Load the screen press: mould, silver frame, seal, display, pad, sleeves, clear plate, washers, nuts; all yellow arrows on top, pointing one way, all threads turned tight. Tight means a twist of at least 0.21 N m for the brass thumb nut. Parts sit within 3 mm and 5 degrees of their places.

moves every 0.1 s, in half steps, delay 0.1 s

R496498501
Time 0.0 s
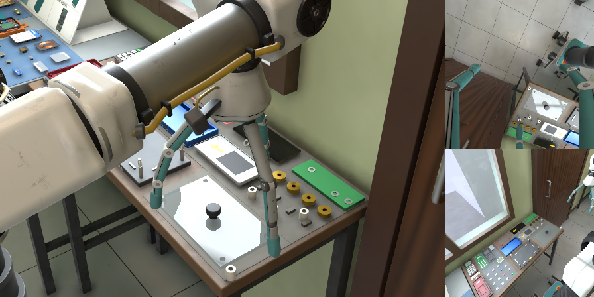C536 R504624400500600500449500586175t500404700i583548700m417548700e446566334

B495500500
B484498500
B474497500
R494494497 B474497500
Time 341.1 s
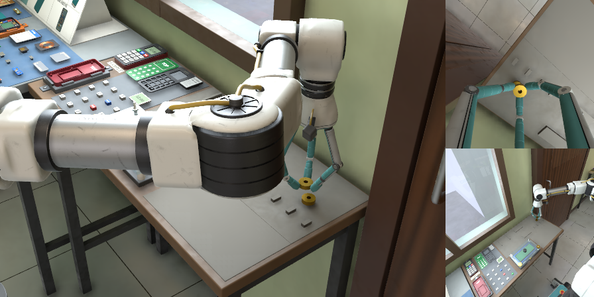C536 R537675480501600500418500557022t500483699i515509699m485508700e504593394

R360478606499380501500
R359486608499378501500i491495496m512493495e509494579
R359490608500378500500t500507498e506494585
R359490608500378500500i490495496e503494596
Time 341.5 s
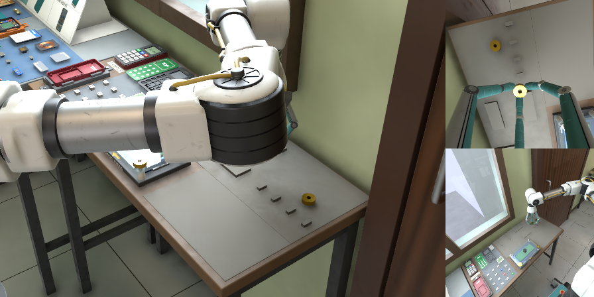C536 R515673497501600499400500493022t500482699i515509699m485508699e505591406

R359490608501376501500t500508498e499496603
R360492609500376503500
R360492609500376503500i489494497m513492495
R359490608500378500500
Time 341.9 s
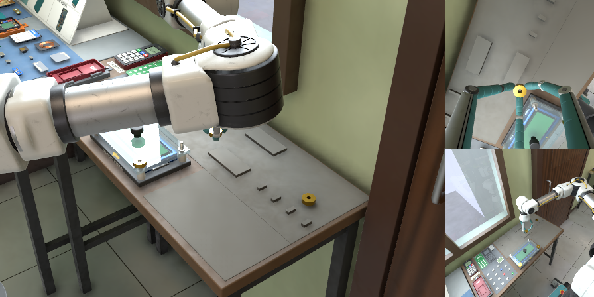C536 R493672514500600499427500431022t500483699i515509699m485508699e505590424

R357490609501378501500t500509498i488493496m514492495e475506625
R357490609501378501500t500510497e465500629
R359490608501378501500
R365492605500382500500
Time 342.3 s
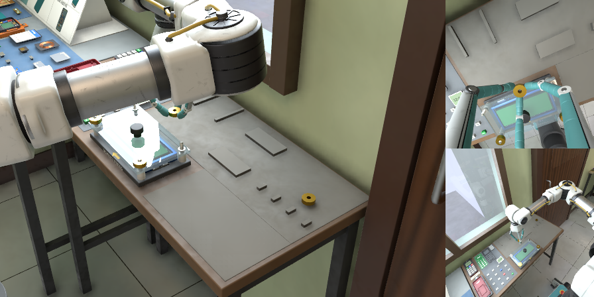C536 R470670532500600499486499401022t500483699i515509699m485508699e499590446

R377496592500394500500
R400502575501412501500
R432510551501440501500
R460514528501464501500
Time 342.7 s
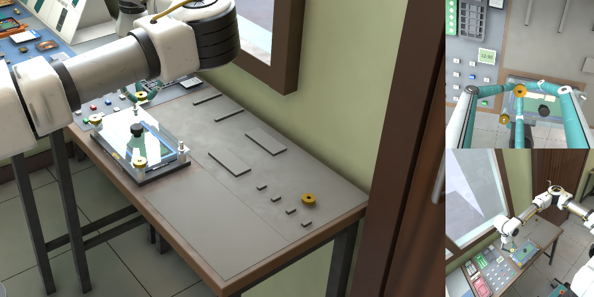C536 R453671545500600499538499407022t500483699i515509699m485508699e492593462

R482512513e493506513
hold
Ri487494495m514491494
hold
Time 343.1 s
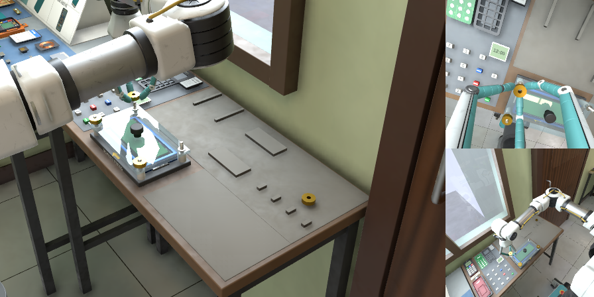C536 R451672547500600500544500410022t500483699i515509699m485508699e491593464

hold
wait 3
R499500501
hold
hold
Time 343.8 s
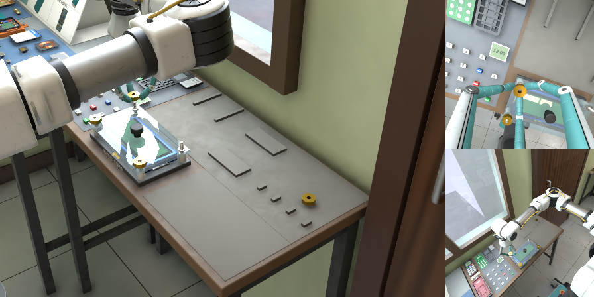C536 R452673547500600500544500410022t500483699i515509699m485508699e491593464

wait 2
R497502500
R499504501
R499508501
R499508501
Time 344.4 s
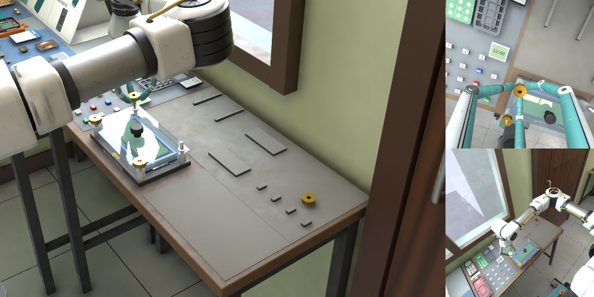C536 R452673547500600500544500410022t500483699i515509699m485508699e491594464

R497510500
R497508500
R497506500
hold
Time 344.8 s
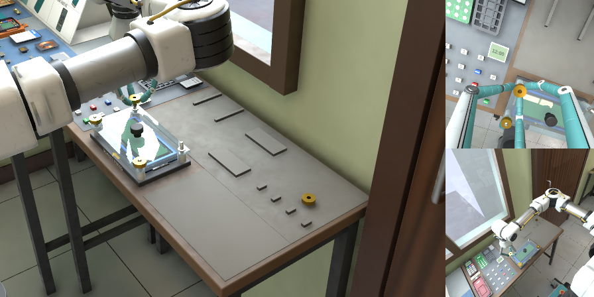C536 R452675547500600500544500410022t500483699i515509699m485508699e491595464

hold
hold
R497504500
R497510500t499508498i488494496m514492495
R497512500
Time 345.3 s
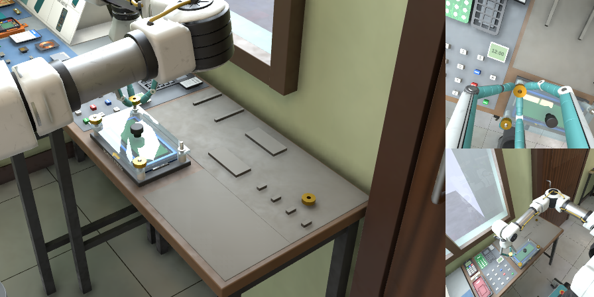C536 R452676547500600500544500410022t500483699i515509699m485508699e491595464

R497510500500508500500i489495496
R497504500501550499500
R499500501501598499500e499494501
R499500501500634500500
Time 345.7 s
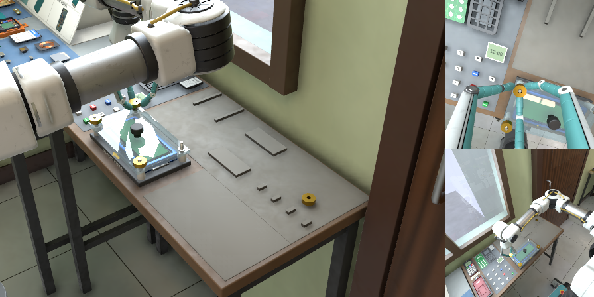C536 R452677547500600500532500405022t500483699i516509699m485509699e491596464

R499500501500652500500e500488497
R499500499500658500500
R499500499500660500500t499507498m512492495e500486497
R499500499500662500500
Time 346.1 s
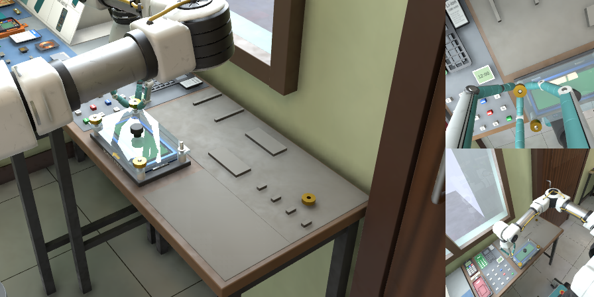C536 R452677547500600500453500412022t500483699i516509699m486509699e491594464

R497500500500662500500
R497500500500662500500i489496497e497484500
R496500499500662500500
R496500499500662500500
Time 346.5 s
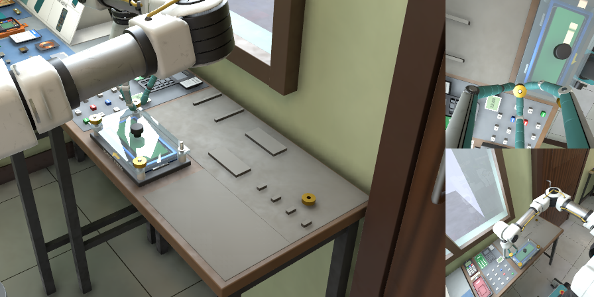C536 R452677547500600501402500482022t500483699i516509699m485509699e491591464

R496500499500662500500e496482501
R496500499500662500500
R494500500500662500500
R496500501501662501500e494482503
